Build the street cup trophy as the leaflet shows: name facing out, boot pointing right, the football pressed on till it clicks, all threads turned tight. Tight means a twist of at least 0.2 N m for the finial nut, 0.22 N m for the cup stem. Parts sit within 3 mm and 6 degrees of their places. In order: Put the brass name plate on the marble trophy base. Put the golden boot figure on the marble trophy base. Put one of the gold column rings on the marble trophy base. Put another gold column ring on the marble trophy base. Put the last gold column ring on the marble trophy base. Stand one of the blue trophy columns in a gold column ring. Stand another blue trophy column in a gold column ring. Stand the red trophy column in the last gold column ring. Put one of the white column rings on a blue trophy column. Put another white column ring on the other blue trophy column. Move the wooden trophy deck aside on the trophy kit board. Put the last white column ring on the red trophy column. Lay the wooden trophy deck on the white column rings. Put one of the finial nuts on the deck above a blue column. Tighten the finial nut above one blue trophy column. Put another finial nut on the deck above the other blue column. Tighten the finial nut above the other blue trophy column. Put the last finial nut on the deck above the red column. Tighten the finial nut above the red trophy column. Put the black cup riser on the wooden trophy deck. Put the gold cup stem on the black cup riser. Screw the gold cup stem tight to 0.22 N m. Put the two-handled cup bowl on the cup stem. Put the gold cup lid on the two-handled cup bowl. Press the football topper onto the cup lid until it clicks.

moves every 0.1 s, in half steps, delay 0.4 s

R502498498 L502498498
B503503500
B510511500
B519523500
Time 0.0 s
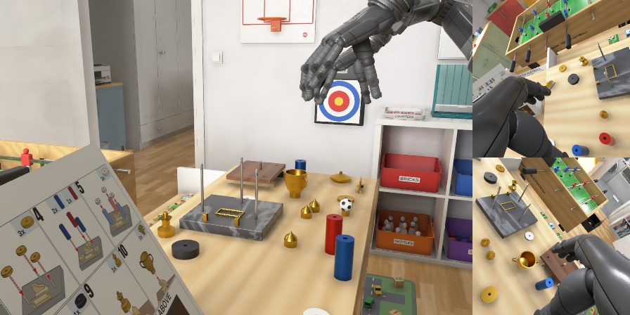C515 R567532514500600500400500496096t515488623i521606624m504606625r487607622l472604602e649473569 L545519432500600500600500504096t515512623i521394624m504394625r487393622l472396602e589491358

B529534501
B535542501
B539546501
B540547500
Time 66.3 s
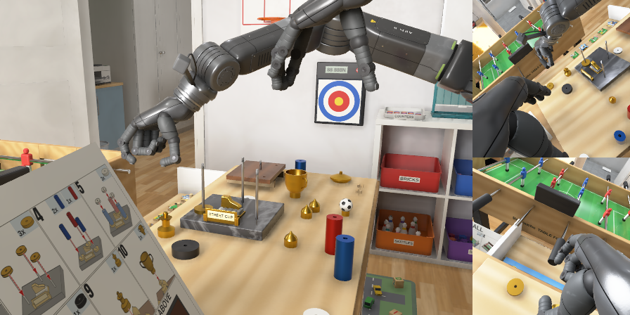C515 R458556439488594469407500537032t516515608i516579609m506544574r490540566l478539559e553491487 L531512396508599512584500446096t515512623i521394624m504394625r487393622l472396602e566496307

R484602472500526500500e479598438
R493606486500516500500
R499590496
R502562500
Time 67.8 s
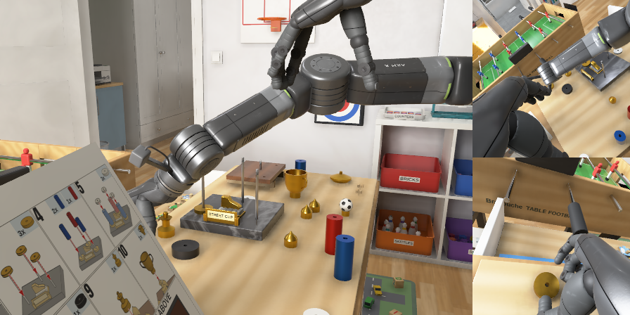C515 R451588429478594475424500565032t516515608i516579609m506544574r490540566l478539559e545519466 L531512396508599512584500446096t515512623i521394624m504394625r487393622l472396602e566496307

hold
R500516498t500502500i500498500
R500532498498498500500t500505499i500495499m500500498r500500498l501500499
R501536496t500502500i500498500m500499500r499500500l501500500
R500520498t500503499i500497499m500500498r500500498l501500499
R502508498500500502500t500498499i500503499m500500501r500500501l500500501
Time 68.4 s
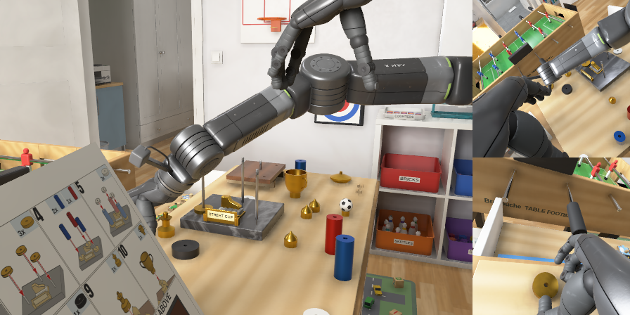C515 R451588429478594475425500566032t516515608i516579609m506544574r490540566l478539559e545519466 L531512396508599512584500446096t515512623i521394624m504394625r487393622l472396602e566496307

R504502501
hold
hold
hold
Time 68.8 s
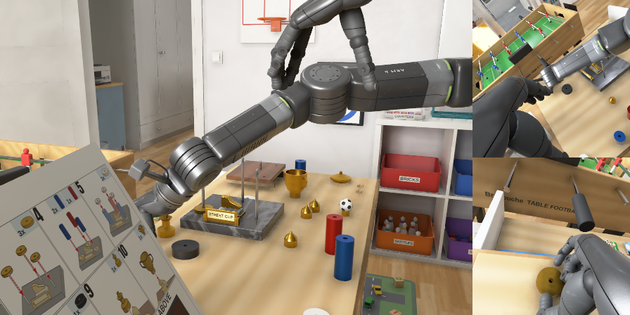C515 R451595429479594474424501565026t516518608i516576609m506543573r490540565l479539559e545523465 L531512396508599512584500446096t515512623i521394624m504394625r487393622l472396602e566496307

R502502500t501505500i501495500
R502504500
hold
R502498502t500504500i500495500
R502494502i500495500
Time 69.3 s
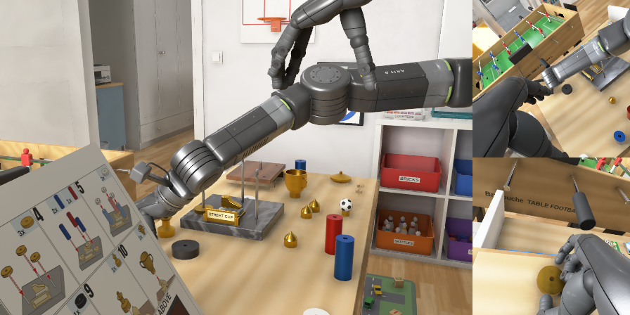C515 R451595429478594474424500565030t516516607i516579608m506544574r490540566l479539560e545524465 L531512396508599512584500446096t515512623i521394624m504394625r487393622l472396602e566496307

R502486502i500495500
R503468503t499499499i500499499e499476504
R509448504500502500500t500502498i501497498m500500497r500500497l500500497e499462514
R528430514500506500500l501500497e502452546
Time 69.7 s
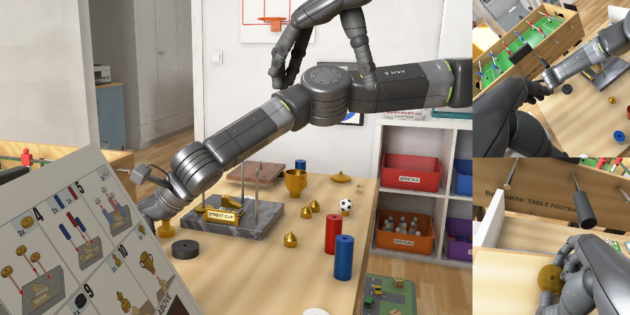C515 R451596429478594474424500565022t517521607i517573608m506544574r490540566l479539560e545524464 L531512396508599512584500446096t515512623i521394624m504394625r487393622l472396602e566496307

R550424525500510500500t501505499i501496499m500500497r500500497e507446571
R567424539500514500500m500500497r500500497l501501497e514436585
R580430546500518500500m500500497r500500497e519434580
R589438550500520498500m500500497e526438577
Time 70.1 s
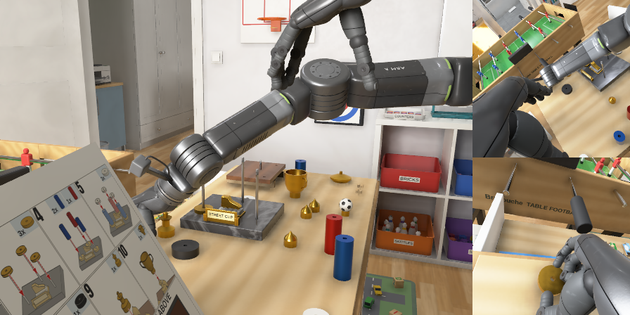C515 R452589429478594474425500566021t516521606i517571607m506544573r490540565l479539558e545517469 L531512396508599512584500446096t515512623i521394624m504394625r487393622l472396602e566496307

R591444551500520498500m500500497r500501497l500500498
R595450552500520498500
R597454554500520500500t500503499i500495499m500500497l500501498
R597456554500522500500e538462562
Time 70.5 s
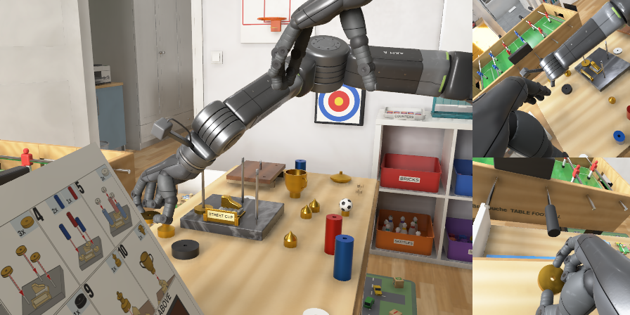C515 R467574438474594477433500574021t517522606i517571607m506544568r490540561l479540555e549505485 L531512397508599512584500446096t515512623i521394624m504394625r487393622l472396602e566496307

R597460554500522498500m500501498r499501499e539462556
R599462554500522498500e539470554
R599466552500522498500e543476555
R593468551500522498500
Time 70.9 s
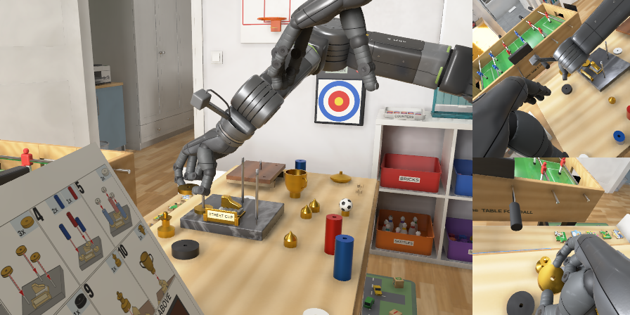C515 R485565448471594480443500582021t517522606i517571608m506544565r490541558l479541553e556497499 L531512397508599512584500446096t515512623i521394624m504394625r487393622l472396602e566496307

R584478545500518498500
R558492533500514498500
R535506520
R515510507
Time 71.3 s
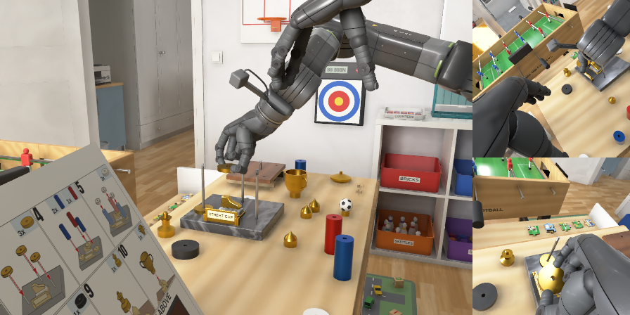C515 R501559457469594484454500589021t517522606i517571608m506545564r490541558l479541552e564491509 L531512397508599512584500446096t515512623i521394624m504394625r487393622l472396602e566496307

hold
hold
hold
hold
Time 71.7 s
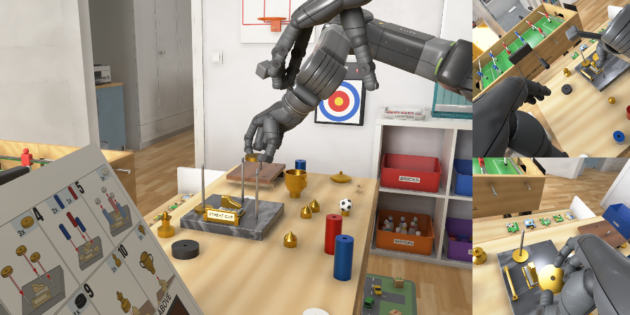C515 R511559463468594486461500592021t517522606i517571608m506545564r490541558l478541552e568492514 L531512397508599512584500446096t515512623i521394624m504394625r487393622l472396602e566496307

R502498498
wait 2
R501510494
R502518492
R501518494
R502508498
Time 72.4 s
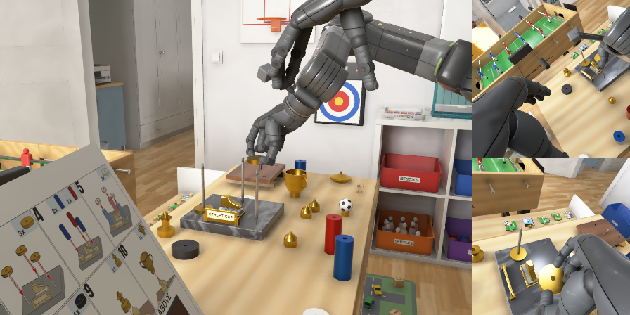C515 R511559463469594487461500592021t517522606i517571608m506545564r490541558l478541552e567492514 L531512397508599512584500446096t515512623i521394624m504394625r487393622l472396602e566496307

R502506500498502500500
R502506498
R502506498
R502506498e498498498
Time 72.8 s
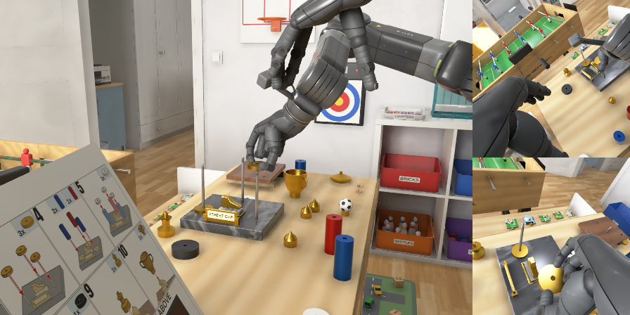C515 R511562462469594487461500592021t517522606i517571608m506545564r490541558l478541552e566493513 L531512397508599512584500446096t515512623i521394624m504394625r487393622l472396602e566496307

hold
hold
hold
hold
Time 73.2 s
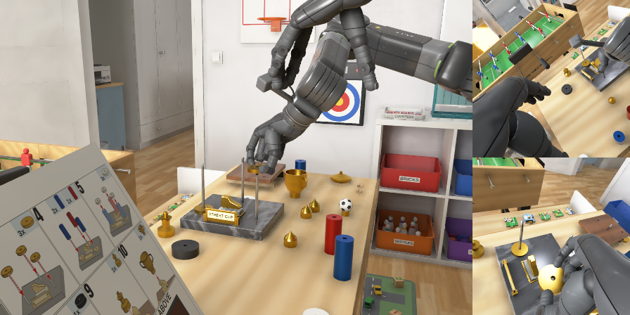C515 R511564462469594486462501593021t517522606i517571608m506545564r490541558l478541552e566494513 L531512397508599512584500446096t515512623i521394624m504394625r487393622l472396602e566496307

hold
R502512500
R502526500
R502546500e489540504
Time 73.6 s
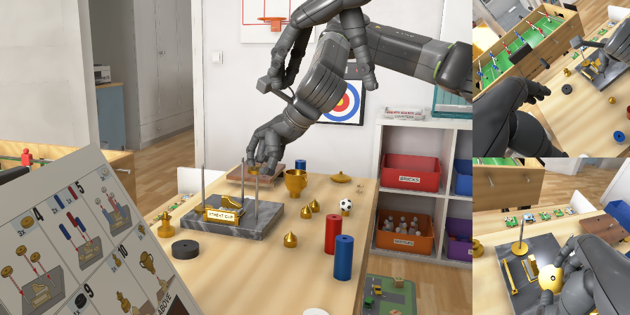C515 R511564462469594486462501593021t517522606i517571608m506545564r490541558l478541552e566494513 L531512397508599512584500446096t515512623i521394624m504394625r487393622l472396602e566496308

R500556500e487550503
R502566500e487556503
R502566498e486558497
R502566498e488556497
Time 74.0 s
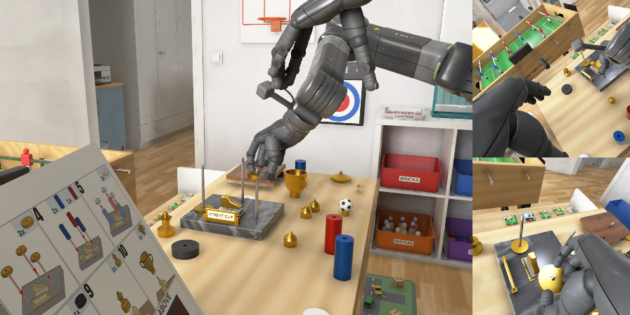C515 R511570462469594486462501593021t517522606i517571608m506545564r490541558l478541552e565497513 L531512397508599512584500446096t515512623i521394624m504394625r487393622l472396602e566496308

R502562498
R502548500
R502530500e498528500
R502514500e502526502
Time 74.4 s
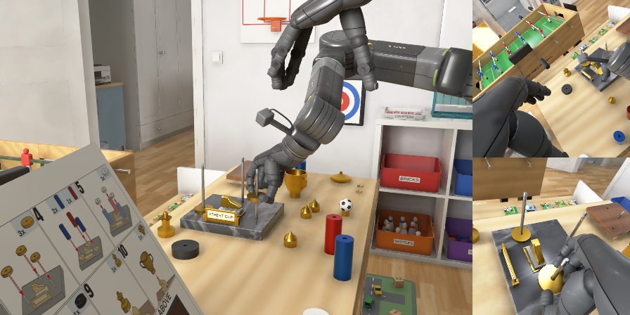C515 R511583462469594486462501593021t517522606i517571608m506545564r490541558l478541552e562508513 L531512397508599512584500446096t515512623i521394624m504394625r487393622l472396602e566496307

R502508500e502522502
Re502514502
hold
hold
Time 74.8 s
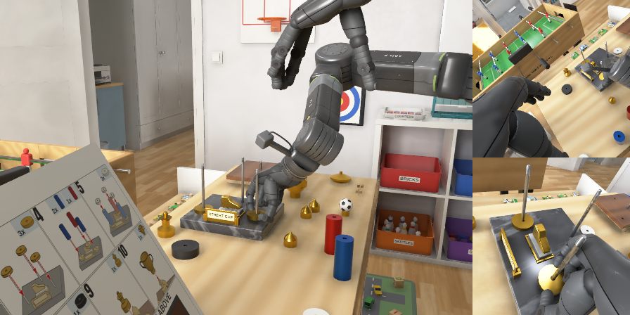C515 R511589462469594486462501593021t517522606i517571608m506545564r490541558l478541552e561514512 L531512397508599512584500446096t515512623i521394624m504394625r487393622l472396602e566495307

R502498498
hold
Rt500501500i500497499
Rt499500500i500499500
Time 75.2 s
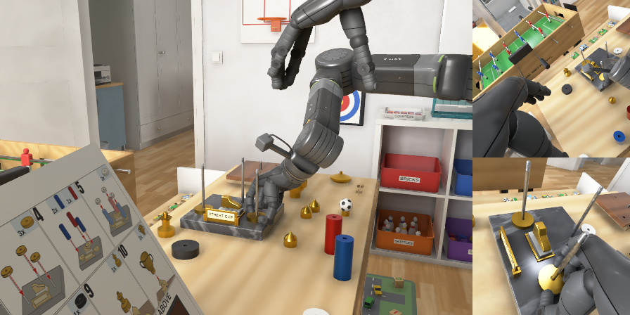C515 R511590463469594486462501593021t517522606i517571608m506545564r490541558l478541552e562516513 L531512397508599512584500446096t515512623i521394624m504394625r487393622l472396602e566496307

Rt500499500i500501500
Rt500498500i500502500
Rt500497500i500503500
Rt499497500i500503500
Rt499494502i499507501m500499504r500500502l500499502
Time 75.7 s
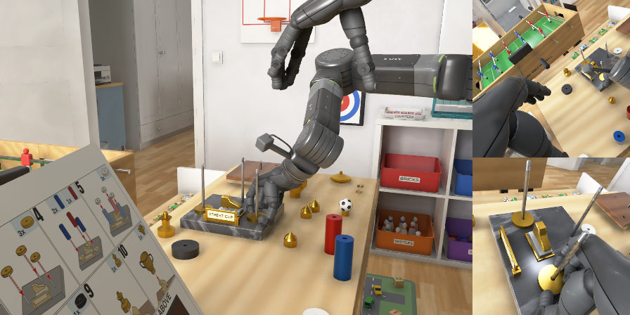C515 R511590462469594486462501593023t517520607i517573608m506545564r490541558l478541552e562516513 L531512397508599512584500446096t515512623i521394624m504394625r487393622l472396602e566496307

Rt499496501m500500506r500498503l501498503
Ri499506501m500500506r500499506l501498503
Rt500498501i499504501m500500506l501498503
hold
R502498500t500498501m500499503r500500502l500500502
